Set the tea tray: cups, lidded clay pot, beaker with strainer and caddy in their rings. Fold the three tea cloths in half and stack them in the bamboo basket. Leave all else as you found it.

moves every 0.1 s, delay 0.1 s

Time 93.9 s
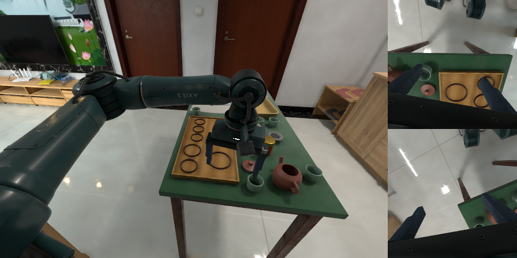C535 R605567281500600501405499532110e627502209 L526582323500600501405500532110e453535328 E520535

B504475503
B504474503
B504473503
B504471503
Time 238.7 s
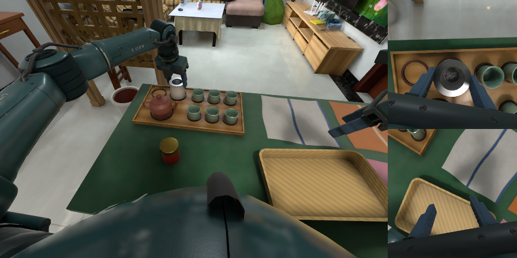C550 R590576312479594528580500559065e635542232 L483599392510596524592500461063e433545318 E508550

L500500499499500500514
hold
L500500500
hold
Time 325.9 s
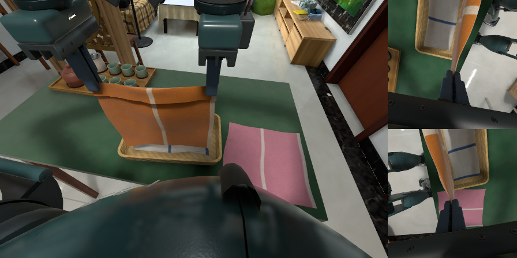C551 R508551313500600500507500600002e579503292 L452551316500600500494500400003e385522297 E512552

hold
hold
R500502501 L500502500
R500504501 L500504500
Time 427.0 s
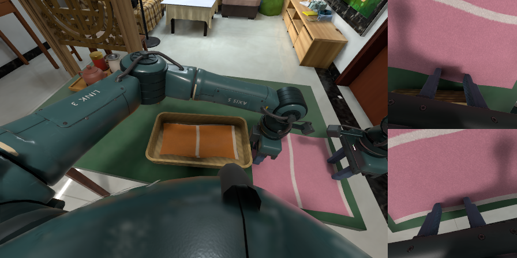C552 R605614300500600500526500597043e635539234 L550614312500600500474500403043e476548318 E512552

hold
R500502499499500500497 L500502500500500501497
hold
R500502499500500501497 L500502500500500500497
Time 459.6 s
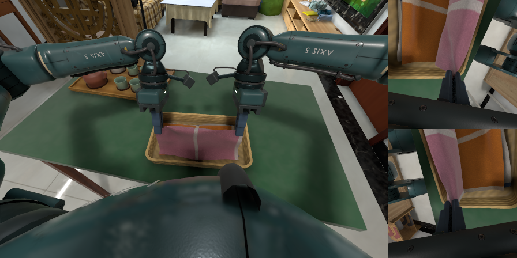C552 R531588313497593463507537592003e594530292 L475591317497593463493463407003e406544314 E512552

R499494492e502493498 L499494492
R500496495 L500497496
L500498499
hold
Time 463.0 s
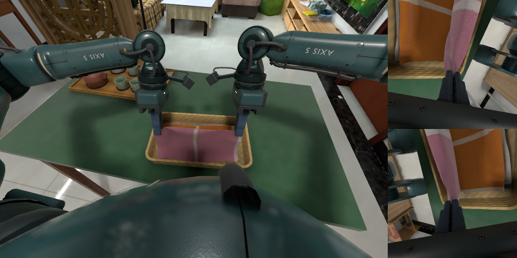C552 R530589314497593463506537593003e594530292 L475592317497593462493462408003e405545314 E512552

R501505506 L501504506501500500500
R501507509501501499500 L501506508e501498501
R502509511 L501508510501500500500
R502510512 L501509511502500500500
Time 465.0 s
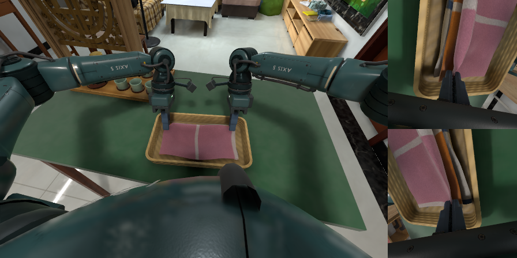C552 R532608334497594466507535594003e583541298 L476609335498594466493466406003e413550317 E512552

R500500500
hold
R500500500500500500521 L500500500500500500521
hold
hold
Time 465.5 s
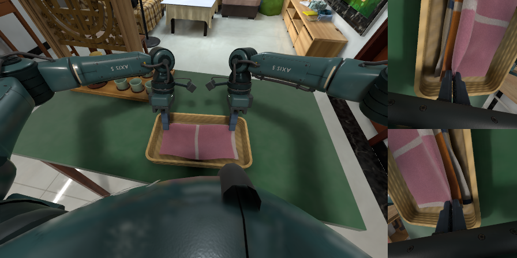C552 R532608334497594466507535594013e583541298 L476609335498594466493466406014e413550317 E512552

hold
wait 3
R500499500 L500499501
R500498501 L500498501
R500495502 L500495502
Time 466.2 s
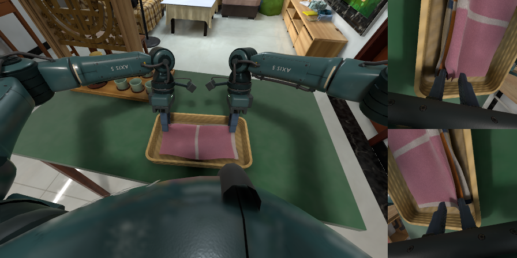C552 R532608334497594466507535594024e583541298 L476609335498594466493466406024e413550317 E512552

R500492503 L500493502
R501488504501500499500 L500491503
R501486504 L501490503
R500484502503500500500 L501488503501500500500
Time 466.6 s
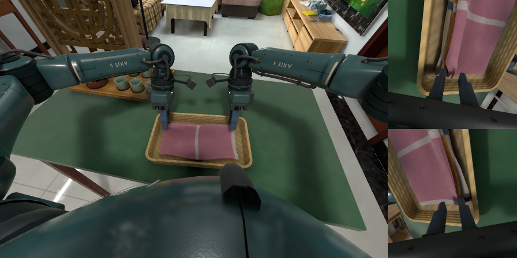C552 R532604335498594466507534594024e582539298 L476605336498594466493466406024e413549317 E512552

R500482500504500500500 L500486502503500500500
R501479498506500499500 L499484500504500500500
R501477497507500499500 L499483499505500500500
R505478492507501500500 L500482498505500499500
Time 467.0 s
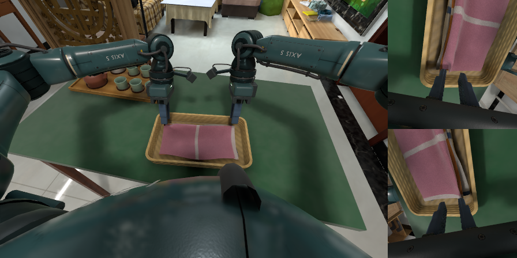C552 R532597335498596472507528596024e585535297 L476600336498595469493469405024e412546317 E512552

R510479487506502500500 L499480497506500499500
R516481482505502499500e527483484 L495480494506501499500
R520482480504502499500e528484482 L491480492506502500500
R521483479504503499500e528485480 L487480490505503500500
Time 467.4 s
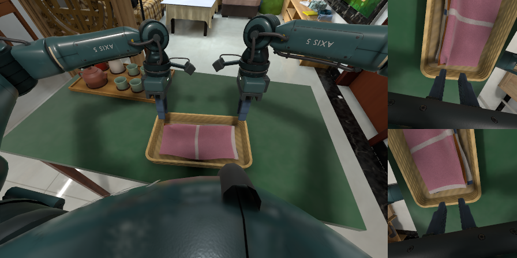C552 R537587329499598482510518598024e597526290 L475591335499598479492479403024e407541315 E512552

R521484479504503500500 L485480489505503499500
R521484478504503499500 L483481489505503499500
R521483478504502499500 L483480489505503499500
R521483478504502499500 L483480488505503499500
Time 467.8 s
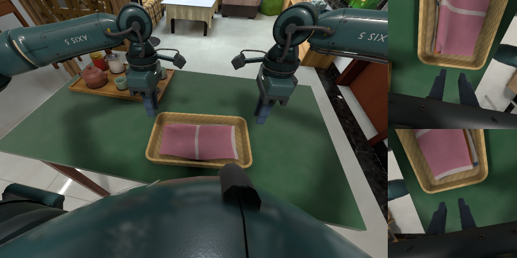C552 R545581321499599488514512598024e606522283 L469584331499599486488486402024e401539311 E512552

R521484479504503499500 L483481488505503500500
R521484479504503499500 L483480489505503500500
R521484479504503500500 L484480489505503499500
R519485481504502500500 L485482489504503499500
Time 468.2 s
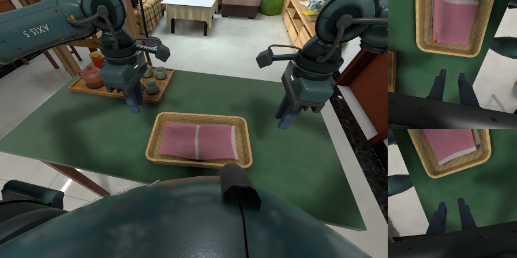C552 R554574312500600495518505598024e616520272 L462575326499600494483494402024e393535305 E512552

R516487484503502499500 L487486491503503500500
R511491489 L490489494502502500500
R507495493501501500500 L494494496502501500500
L497497498
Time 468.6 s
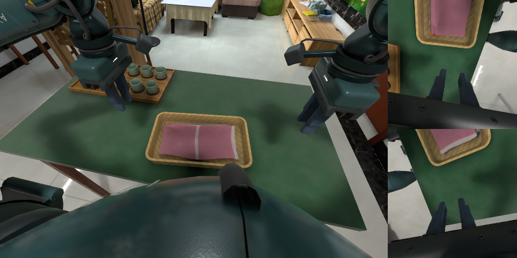C552 R561569305500600500521500598024e623519262 L457569322500600499480499402024e388534299 E512552

R501499499
R500500500
hold
R501500499500500500540 L500500500500500500540
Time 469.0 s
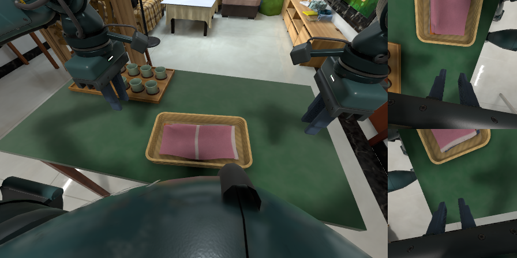C552 R562568304500600500521500598024e624519261 L456568321500600501479501402024e387533298 E512552

R502500498500500500540 L498500499500500500540
R504499496500500500540 L494499498500500500540
R507498492500500500540 L487498497500500500540
R510497488500500500540 L482497495500500500540
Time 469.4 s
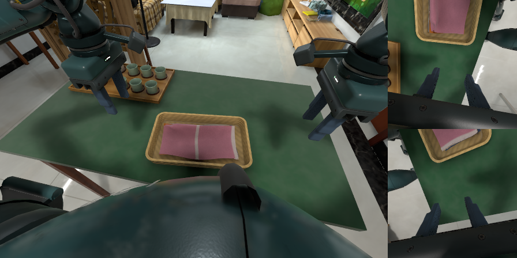C552 R564568302500600500521500598056e625519258 L453567321500600501479501402058e385533296 E512552

R513496485500500500540 L477497493499500500540
R515496484500500500540 L474496492499500500540
R517496483499500499536 L472496492500500500534
R517496482 L472496492
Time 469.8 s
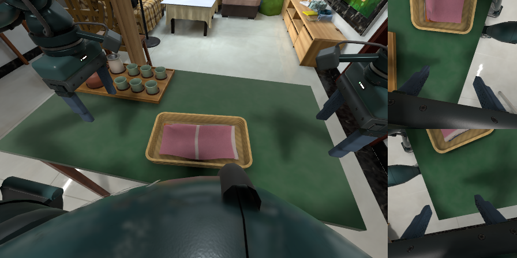C552 R569566296500600500521500598087e628521252 L444566318500600500479500402089e380534289 E512552

R516496482 L472497492
R516496482 L472496492
R516496483 L472496492
R516496483500500500500 L473496493
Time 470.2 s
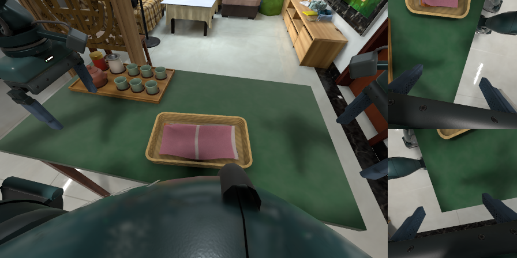C552 R576565289501600500521500598110e632523242 L432564314500600500479500402110e374535277 E512552

R515496484 L476497494
R512497486 L479497495
R509498491 L484498496
R506499494 L490499497
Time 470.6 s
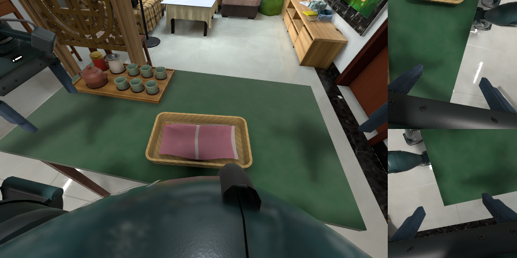C552 R582563283500600500521500598110e634526233 L422563312500600500479500402110e370536266 E512552

hold
hold
hold
hold
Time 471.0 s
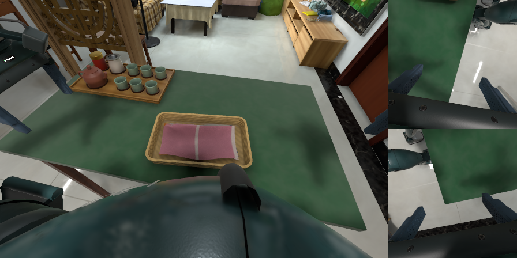C552 R583563282500600500521500598110e634527230 L421563311500600500479500402110e370536264 E512552

hold
hold
hold
hold
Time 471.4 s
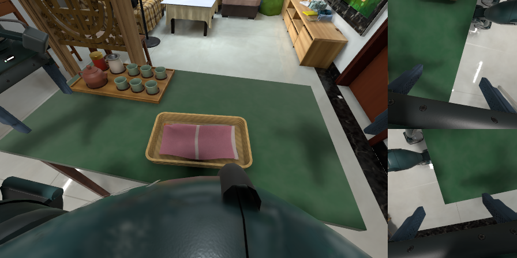C552 R583563282501600500521500598110e634527231 L421563311500600500479500402110e370536264 E512552

hold
hold
hold
hold
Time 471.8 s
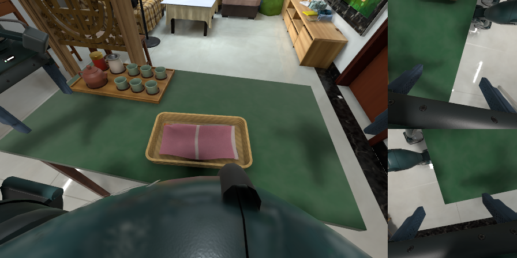C552 R583563282501600500521500598110e634527231 L421563311500600500479500402110e370536264 E512552

done
